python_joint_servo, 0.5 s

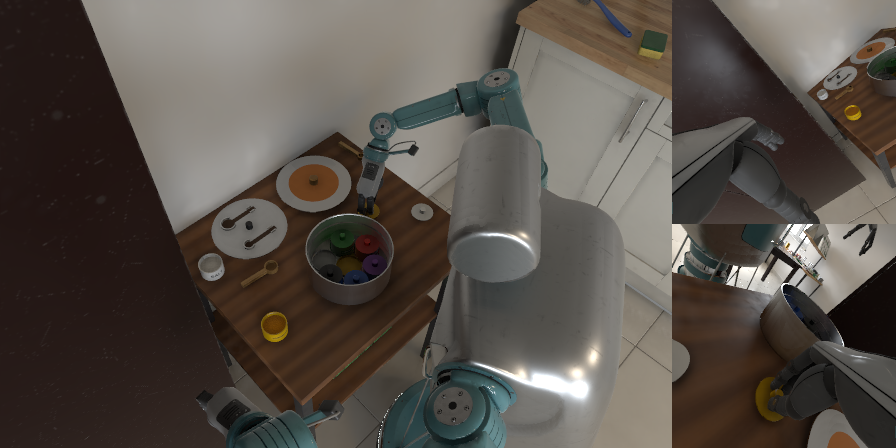R joints 87 78 -97 101 122 -56 -81, 423 -342 24, 0 0 -100, 7 100 0, 8, tips 15 33 125, 24 56 127, 6 57 126. L joints 73 96 -20 126 107 -84 17, 386 360 338, 0 0 -100, -94 34 0, 96, tips 15 12 123, 21 -106 124, 4 -106 125. Torso joints 205. Base. Camera 184 527 1116, 22 -57 -79, -93 -36 0
right.servo_j([1.515, 1.360, -1.689, 1.759, 2.129, -0.981, -1.409])
right.gripper.move(0.008)
right.move_thumb(0.015, 0.033, 0.125)
right.move_index(0.024, 0.056, 0.127)
right.move_middle(0.006, 0.057, 0.126)
left.servo_j([1.271, 1.669, -0.355, 2.202, 1.860, -1.466, 0.303])
left.gripper.move(0.096)
left.move_thumb(0.015, 0.012, 0.123)
left.move_index(0.021, -0.106, 0.124)
left.move_middle(0.004, -0.106, 0.125)
torso.move(0.205)
base.move(0.000, 0.000, 0.000)

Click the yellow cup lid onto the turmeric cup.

right.servo_j([1.549, 1.384, -1.659, 1.794, 2.119, -1.028, -1.360])
right.gripper.move(0.000)
right.move_thumb(0.017, 0.052, 0.118)
right.move_index(0.022, 0.047, 0.123)
right.move_middle(0.005, 0.049, 0.122)
left.servo_j([1.271, 1.671, -0.355, 2.202, 1.861, -1.465, 0.302])
